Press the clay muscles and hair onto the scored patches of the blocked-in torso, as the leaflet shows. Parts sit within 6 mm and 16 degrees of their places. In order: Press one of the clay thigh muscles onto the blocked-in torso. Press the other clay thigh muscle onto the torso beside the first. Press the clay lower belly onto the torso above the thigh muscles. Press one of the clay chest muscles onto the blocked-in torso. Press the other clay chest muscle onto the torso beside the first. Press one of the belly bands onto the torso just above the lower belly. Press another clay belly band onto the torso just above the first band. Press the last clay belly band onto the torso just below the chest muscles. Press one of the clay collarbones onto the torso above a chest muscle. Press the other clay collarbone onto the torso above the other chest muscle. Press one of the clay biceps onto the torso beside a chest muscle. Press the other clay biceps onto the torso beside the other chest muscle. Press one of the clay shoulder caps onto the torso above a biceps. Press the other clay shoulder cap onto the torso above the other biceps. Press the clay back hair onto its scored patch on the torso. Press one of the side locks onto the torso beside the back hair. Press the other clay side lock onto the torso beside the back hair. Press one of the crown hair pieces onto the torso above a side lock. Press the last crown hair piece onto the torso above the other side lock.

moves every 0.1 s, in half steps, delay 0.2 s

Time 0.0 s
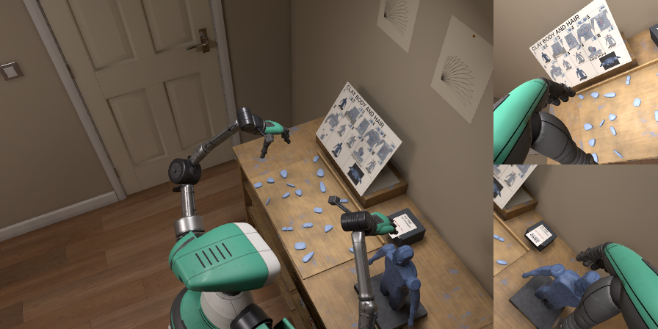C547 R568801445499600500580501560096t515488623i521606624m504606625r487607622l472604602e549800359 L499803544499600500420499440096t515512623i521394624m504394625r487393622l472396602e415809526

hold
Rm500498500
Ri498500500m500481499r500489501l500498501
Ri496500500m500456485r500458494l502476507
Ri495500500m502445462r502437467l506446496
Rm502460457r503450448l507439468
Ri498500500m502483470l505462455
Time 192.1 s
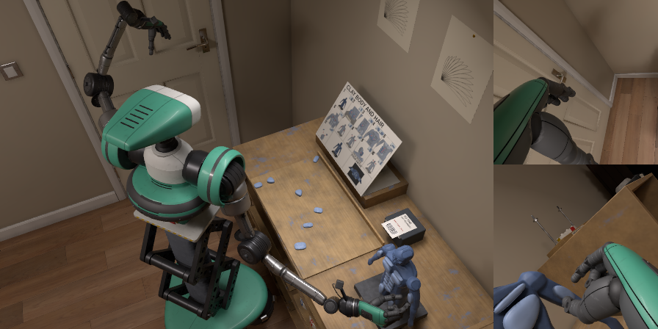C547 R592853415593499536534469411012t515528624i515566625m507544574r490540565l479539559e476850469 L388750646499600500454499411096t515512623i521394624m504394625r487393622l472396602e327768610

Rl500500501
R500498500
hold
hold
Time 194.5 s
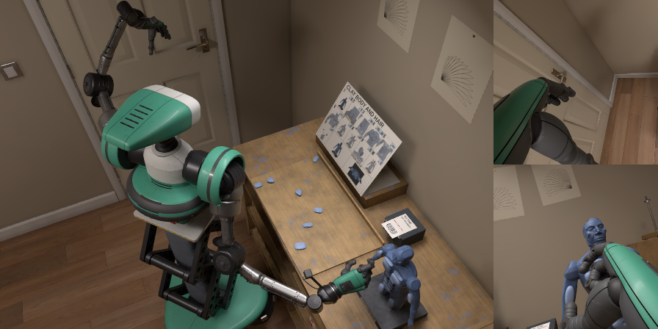C547 R566844453550524583572434477028t516517607i516576608m507544574r490540566l478539560e454847458 L388750646499600500454499411096t515512623i521394624m504394625r487393622l472396602e327768610

R466440605460448480500t500501500i500499500m500500501r500500501l501500500
R470440606460448480500r500500501
R472444606463446478500r500500501e541468460
R473450605465446479500i500501500
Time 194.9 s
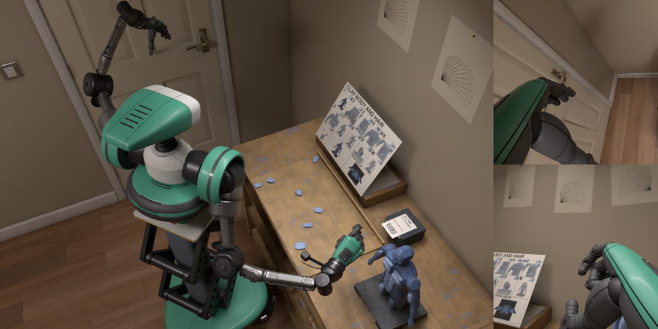C547 R558833474523544587563425522023t516520606i517573607m507544574r490540566l479539559e455842451 L388750646499600500454499411096t515512623i521394624m504394625r487393622l472396602e327768610

R475456603467446478500
R475464603469446478500
R477474604473444477500
R478484602476442476500e589468496
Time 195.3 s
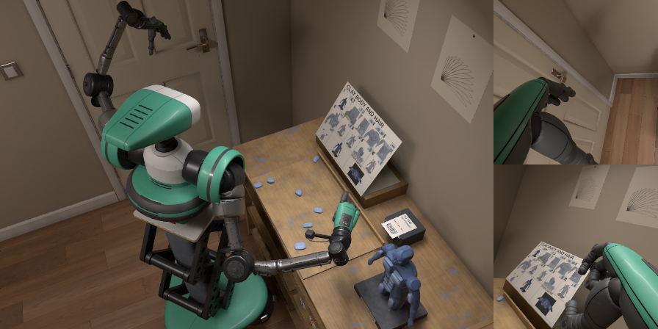C547 R551824496500563578535427559025t516519607i516574607m507544575r490540566l479539560e465836444 L388750646499600500454499411096t515512623i521394624m504394625r487393622l472396602e327768610

R479496598478442475500e593466505
R477508596480442475500e592466515
R478520594484442476500e589470525
R476534593489442476500e584468532
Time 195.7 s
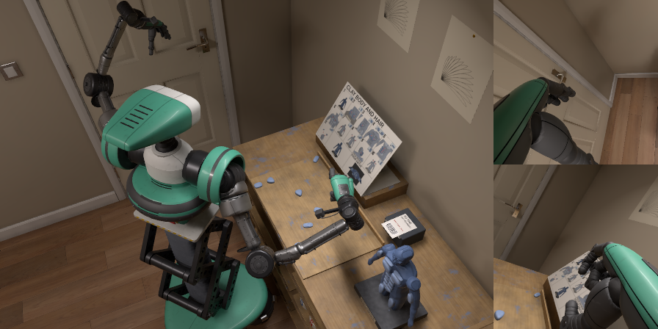C547 R546822516483577562494437577025t516519607i516574607m507544575r490540566l479539560e483829443 L388750646499600500454499411096t515512623i521394624m504394625r487393622l472396602e327768610

R475548591491440474500
R473556588494440473500
R470570585494442473500
R469578583496442472500
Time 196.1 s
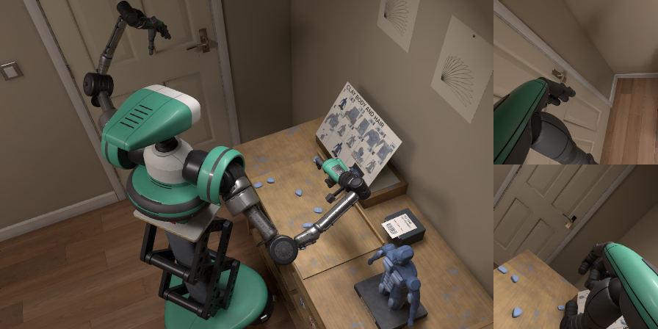C547 R540831534474585545451448570025t516519607i516574607m507544575r490540566l479539560e500823450 L388750646499600500454499411096t515512623i521394624m504394625r487393622l472396602e327768610

R469582576498446472500
R469582568497450474500
R469588562497452476500
R469594560495452474500
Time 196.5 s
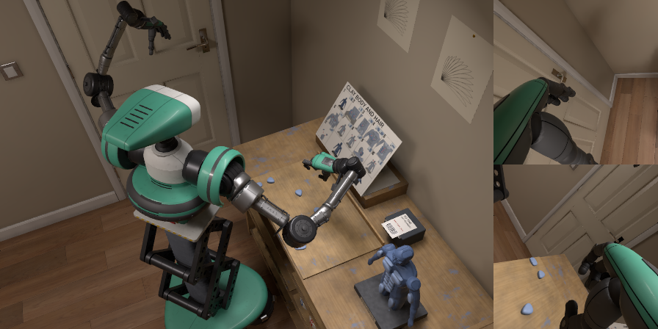C547 R534847550475592532419463545025t516519607i516574607m507544575r490540566l479539560e515815461 L388750646499600500454499411096t515512623i521394624m504394625r487393622l472396602e327768610

R466600563495450474500
R464602562494448473500
R466604557489448474500
R469602549485450473500
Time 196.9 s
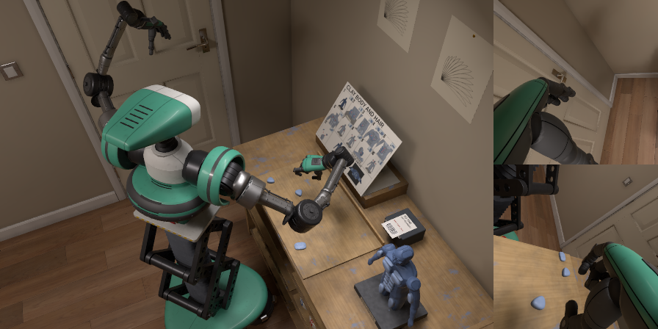C547 R527868562482596521403480513025t516519607i516575607m507544575r490540566l479539560e521818478 L388750646499600500454499411096t515512623i521394624m504394625r487393622l472396602e327768610

R473592540484456476500
R479578527483464480500
R487566517486474485500
R490558512490484491500
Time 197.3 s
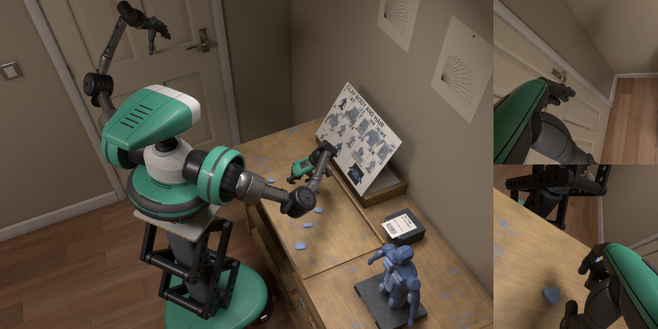C547 R522888571494600506402496480025t516519607i516575607m507544575r490540566l479539560e517826499 L388750646499600500454499411096t515512623i521394624m504394625r487393622l472396602e327768610

R494540507495492494500
R498518501
hold
hold
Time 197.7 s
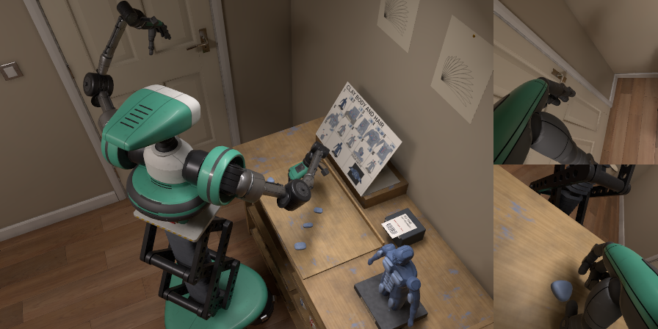C547 R520898572500600500405500470025t516519607i516575607m507544575r490540566l479539560e514829510 L388750646499600500454499411096t515512623i521394624m504394625r487393622l472396602e327768610

R500502500
R500520500502494501500
R501536498502488501500
R501536498500490500500
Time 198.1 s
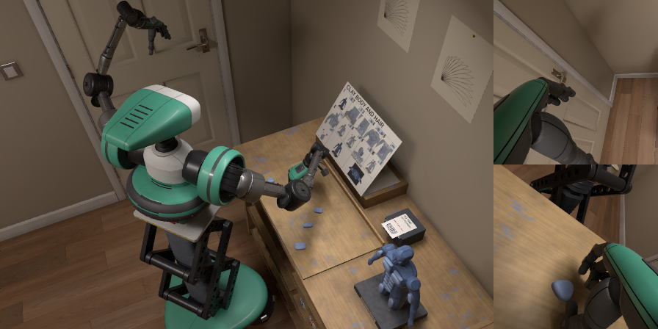C547 R520899572500600500405500470025t516519607i516575607m507544575r490540566l479539560e514829510 L388750646499600500454499411096t515512623i521394624m504394625r487393622l472396602e327768610

R499526498
R500520500
R500516500
R500512500
